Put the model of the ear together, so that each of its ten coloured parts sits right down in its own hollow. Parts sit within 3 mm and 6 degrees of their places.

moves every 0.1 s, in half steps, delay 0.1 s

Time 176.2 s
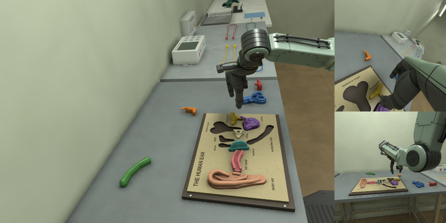C531 R543617458501600502496498600039t519516649i520596650m508552589r487549579e635578435

R419444566502530501500t500511500i500490500
R419450566502528501500t500510500i500494500
R421460568502528501500t500503500i500494500
R425472565502528501500t500502500i500495500
R428484560502526501500t500500499i500497500
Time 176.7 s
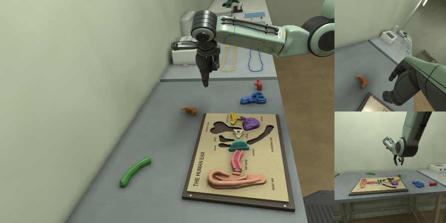C531 R521604478501600503524497597020t519529649i520584650m508552589r487548580e604567439

R436492551501522502500t500499500i500498500
R447496542501518502500t500502500
R463498531501512502500i500496499
R480500518501506502500t500500501i500499500
R491500507t500499500
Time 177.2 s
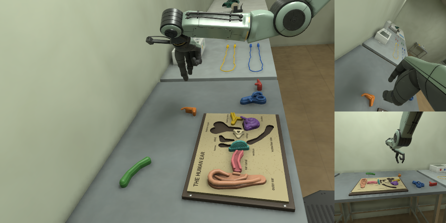C531 R506603490502600503541496591016t520530648i520579650m508552589r487548580e583551446

Rt500501500i500501500
hold
hold
hold
R500502500
R500512500e498510501
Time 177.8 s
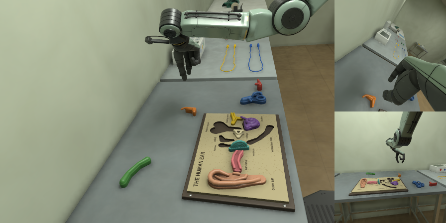C531 R506603490501600503541496591016t520531649i520580650m508553589r487548580e582550447

R500526500500502500500e498524501
R500538500e500538500
R500548500e500542500
R500552500e502542499
R500544500e500542500
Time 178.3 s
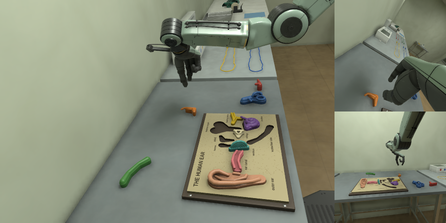C531 R506611490501600503542496591016t520531649i520580650m508553589r487548580e581557447

R500540500e500542500
R500540500e500542500
R500542500e500542500
R500542500e500542500
R500540500e500542500
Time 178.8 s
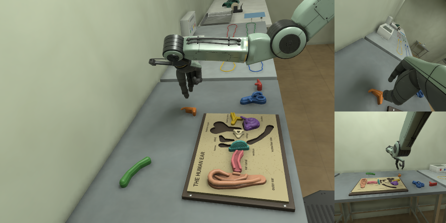C531 R506624490501600503542496591016t520531649i520580650m508553589r487548580e581569447

R500534500e500542500
R500522500e500538500
R500510500
hold
hold
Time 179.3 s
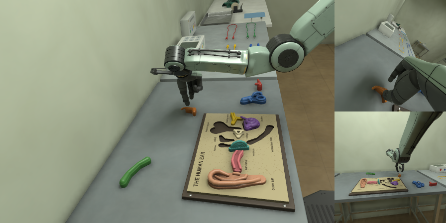C531 R506631490501600503542496591016t520531649i520580650m508553589r487548580e581579447

hold
hold
R500504500
R502506499
R502512499
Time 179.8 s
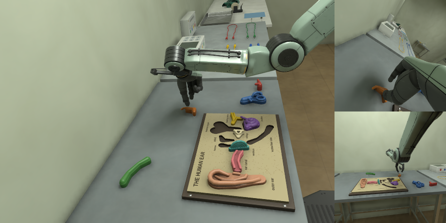C531 R506632490501600503542496591016t520531649i520580650m508553589r487548580e581578447

R500518500502498499500
R500514500
R500508500500500500500
R500504500
hold
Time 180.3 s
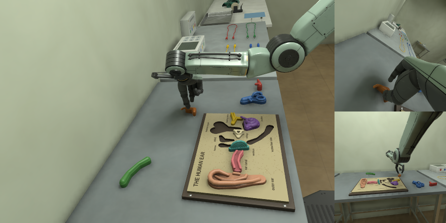C531 R506635490502600504541496591016t520531649i520580650m508553589r487548580e582579447

hold
R500502500
R499506498
R499514498
R499522498
R500524500500502500500
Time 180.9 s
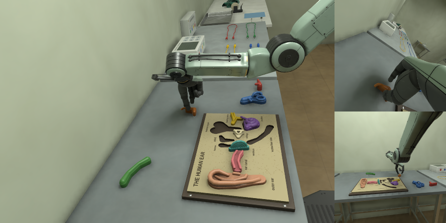C531 R506637490502600504541496591016t520531649i520580650m508553589r487548580e581579447

R500520500t500502500i500499500
R500514500t500505500i500496500
R500508500t500505500i500496500
Rt500505500i501495500
Rt500504500i501495500
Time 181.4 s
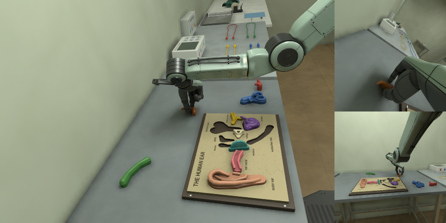C531 R506641490502600504542496591010t520536649i521577650m508553589r487548580e581578447

Rt500504500
Rt499504500i500496500
Rt500501500i500499500
Rt500504499i500495499m500500499r500500499
R500500500t501506498i501494498m500500496r500500496
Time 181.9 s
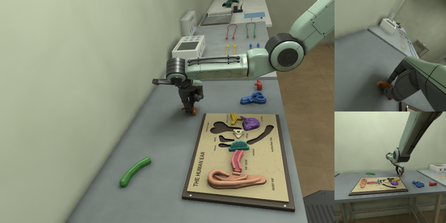C531 R506641490502600504542496591005t520539649i521573650m508553589r487548580e581578447

R500492500t501508498i501492498
R501482498500496500500m500500496r500500496
R504464493500488500500m500500496r500500497
R506450486500478500500m500500496r500500497
R510454476500466500500t500508498i501492498m500500496r500501497
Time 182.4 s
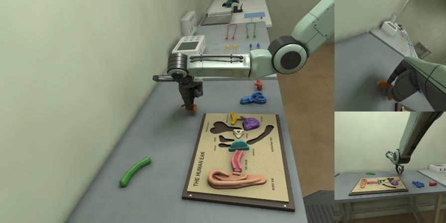C531 R506636489501600504536496593003t520540649i521572650m508553583r487549574e583580446

R513466471500456500500m500500496r500501497
R516480467501448498500m500500496r500501497
R516492460502438499500
R519498457500434500500t501508498m500501497r500501498
R521500457500434500500
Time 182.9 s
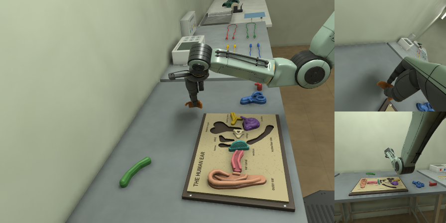C531 R509629481500600505494495600003t519540649i521572650m508553578r487550570e599593441

R519500457500432500500
R519502457500432500500r500501499
R519502457500434500500
R519500457498434501500
R519500457498434501500
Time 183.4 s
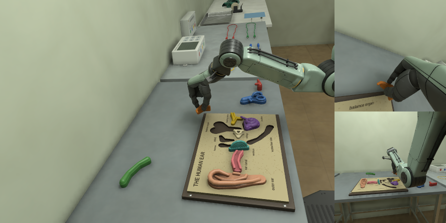C531 R515629468498600505435495576004t519540649i521572650m508554576r486551568e620602440

R519502457500432500500
R517502458498432501500
R517502458498434499500
R517502458498434499500
R517502458498432501500
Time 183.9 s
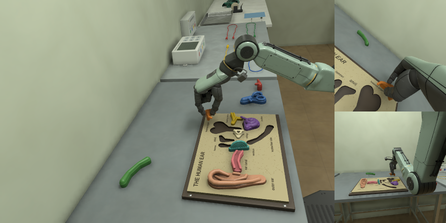C531 R521629455496600502401496515004t519540649i521572650m508554576r486551568e631605441

R518500460498432501500
R519500457498432499500
R517502458498434499500
R517502458499434498500
R517500458499432498500
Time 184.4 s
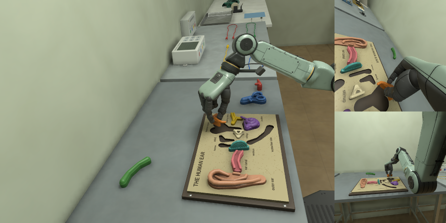C531 R526629443495600500412495452004t519540649i521572650m508554576r486551568e631605443

R517500458497432497500
R515500458497434497500
R516502460499436498500
R516504467499446498500
R511508474497458497500
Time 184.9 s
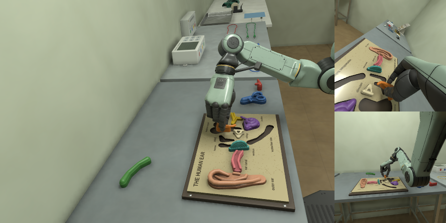C531 R531629432495600497457496410004t519540649i521572650m508554576r486551568e621603445

R507514481497472497500
R504522491499486498500
R501520498499494498500
R500512500
hold
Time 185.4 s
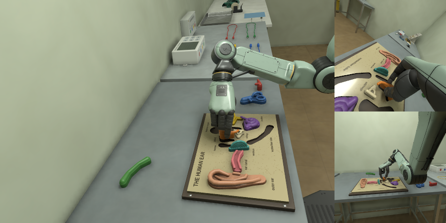C531 R532634428498600496474495403004t519540649i521572650m508554576r486551568e617601445

R500502500
hold
R500500500
hold
R500500500
R500502500498500501500
R500504500496502499500
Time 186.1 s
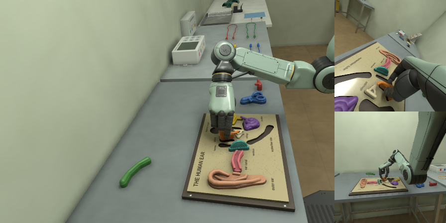C531 R532634428498600496474495404004t519540649i521572650m508554576r486551568e617601445

R500508500496502499500
R500510500
R502510499
R502508499
R500508500
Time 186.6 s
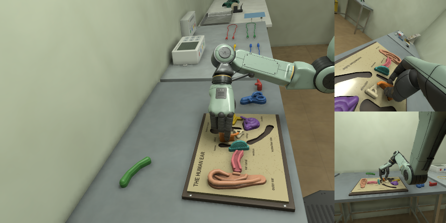C531 R532636428498600493473493404004t519540649i521572650m508554576r486551568e618601445

R500506500
R500504500
Rt502508498
hold
hold
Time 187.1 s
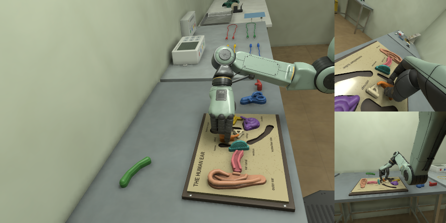C531 R532638428498600493473493404004t519540649i521572650m508554576r486551568e618601445

R500502500t501506498i501494498
Rt500502500i500498500
Rt500499500i500501500
R500498500
R500492500t500499500i500501500
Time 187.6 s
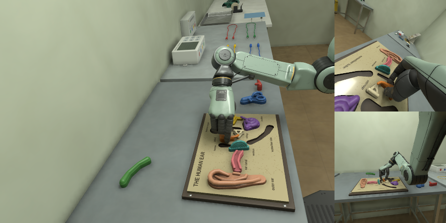C531 R532638428498600493473493404005t520539649i521573651m508554576r486551568e618601445

R503480503500502500500t500501500i500499500
R511462516500508500500t500499500i500502500m500500501r500500501
R520448534500514500500t500495500i499505500m500500502r500498505
R536452561500524500500m500499508r500499506
R548464582499534498500t500497500m500499505r500499507
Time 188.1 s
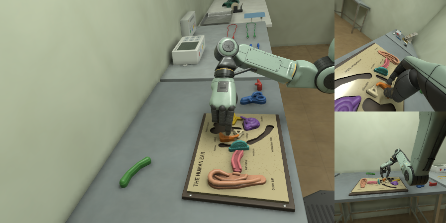C531 R534630432497600493468493406008t520537649i521575651m508554577r487551569e620602446

R556480594499540498500m500499508r500499506
R560494602501542498500i500500499m499500506r500498505
R560500602501542498500m499500506r500499503
R560500602502542499500
R560502604501544498500m500500502r500500501
